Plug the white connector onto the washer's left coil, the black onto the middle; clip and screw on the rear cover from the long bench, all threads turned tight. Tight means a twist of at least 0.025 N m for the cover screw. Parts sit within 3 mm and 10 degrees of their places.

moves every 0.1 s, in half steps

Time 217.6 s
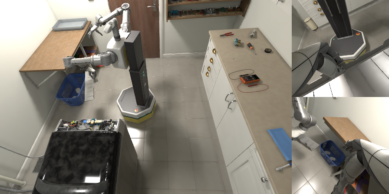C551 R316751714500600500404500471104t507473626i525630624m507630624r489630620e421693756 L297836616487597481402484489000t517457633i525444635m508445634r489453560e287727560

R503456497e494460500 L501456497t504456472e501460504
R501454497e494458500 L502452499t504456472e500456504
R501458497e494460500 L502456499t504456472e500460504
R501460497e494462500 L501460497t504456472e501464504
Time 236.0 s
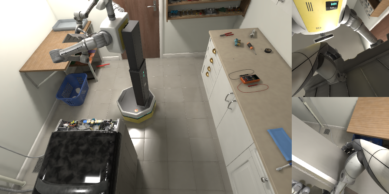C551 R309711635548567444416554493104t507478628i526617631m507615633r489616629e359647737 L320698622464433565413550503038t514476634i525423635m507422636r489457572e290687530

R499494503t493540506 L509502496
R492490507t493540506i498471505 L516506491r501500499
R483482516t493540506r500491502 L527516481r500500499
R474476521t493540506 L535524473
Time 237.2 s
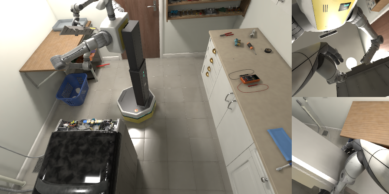C551 R300698656547568444416553493104t507478628i526617632m507615633r489616629e367645742 L320706602450445567423564496038t514476634i525423635m507422636r489457571e297692512

R491468568503500501500t493540506 L452510403491494467500e557478389
R489470563505500502500t493540506 L451508405489492468500e565472394
R486478546509502505500t493540506r500489503 L450508408489492468500e565462405
R485488527513504510500t493540506 L449510406491492467500m500502499e558454423
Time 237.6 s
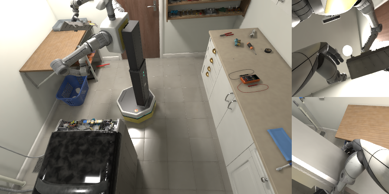C551 R296694668545571446414551496104t507478628i526617632m507615633r489616630e372643744 L309709581436464568441580488038t514476634i525423635m507422636r489457571e311685490

R486494512514504514500t494540506 L455510419491492467500t501496500i500504500m500505499
R486498503515504516500t494540506r500488503 L460510438491490467500m500505500
R486500503517506515500t494540506 L467512466491490467500i500505500m500504500
R486500503517506517500t494540506 L472514490488492466500t500497500i500505500m500504500
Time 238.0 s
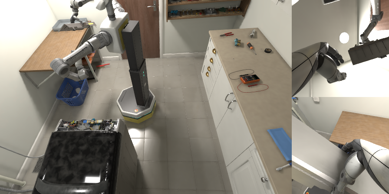C551 R292694669534581453409541505104t507478628i526617632m507615633r489616630e373641744 L300713570426485566463591479029t515473634i525427635m507428635r489457571e320677479

R484500504517506517500t494540506 L476514505488492464500t500497500
R486500503515506516500t494540506i498471505e494486491 L478516509488492464500t500497500
R486500503515506516500t494540506 L478516511488492464500t500499500
R486498503516506517500t494540506r500488503 L478514511488492466500t501487497i499507498m500507498r500500498
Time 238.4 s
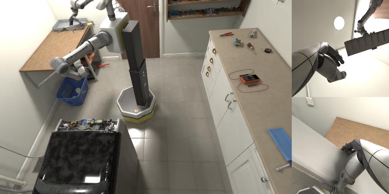C551 R288695670522590462405529513104t507478628i525617632m507615633r489616630e372638742 L294718571422511561490595470023t515470634i525431635m507430635r489457571e323672477

R486500503517506517500t494540506m500485502 L478514511488492466500t500499500i501500500m500500501r500500501
R486500503517506515500t494540506 L477514512488492464500t500493498i500503499m500503499r500500499
R486500503517506515500t494540506r500487503 L477516512488492464500t499505502i501496501m500497501r500500501e506476498
R486502503516506517500t494540506 L477516512488492464500e503474501
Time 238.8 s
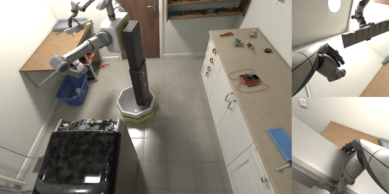C551 R284696671510596473403516520104t507478628i525616632m507614634r489616630e371637741 L288723573425536555517591462017t516466633i525432635m507432635r489457571e326668475

R484502504516506517500t494540506 L477514513488494466500
R486502503517506515500t494540506 L477514512488494466500t500501500
R486500503517506515500t494540506 L474514510488492466500
R486500501517504517500t494540506i498471505 L474516510488492464500
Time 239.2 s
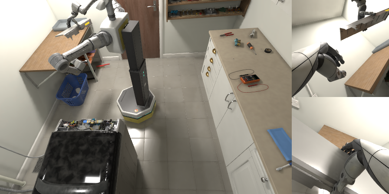C551 R279697672498599484403502525104t507478628i525616632m507614634r489616630e368638740 L283728575435559547541580457021t516468634i526431635m507431635r489457571e327663475

R486502501517504517500t494540506 L475514512488494466500
R486502503515506516500t494540506 L477514512487494468500
R486502503515506516500t494540506 L484510509490494476500
R486502503515506516500t494540506 L490504506493496483500
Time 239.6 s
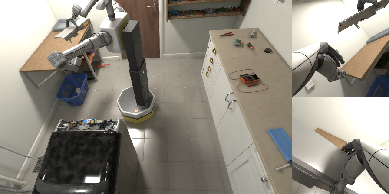C551 R275698673485599496405487528104t507478628i525616632m507614634r489616630e364640738 L278731576447575540559566454021t516468634i526431635m507431635r489457571e327659475

R488504503517506515500t494540506 L497502503
R488508503514506514500t494540506 L501498502499500498500
R492522501511504511500t494540506e478516489
R494538502507502508500t494540506i499470504e480524493
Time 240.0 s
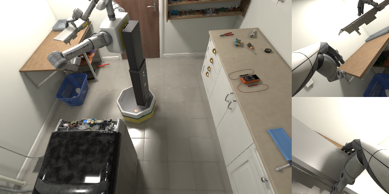C551 R272701674476597506408476530104t507478628i525616632m507614634r489616630e360643736 L278732576449576539561564453021t516468634i526431635m507431635r489457571e327659475

R499548503t494540506e481534497
R503556501t494540506e482542499
R503548503500500500500t494540507e487536499
R503534501t494540507e491522499
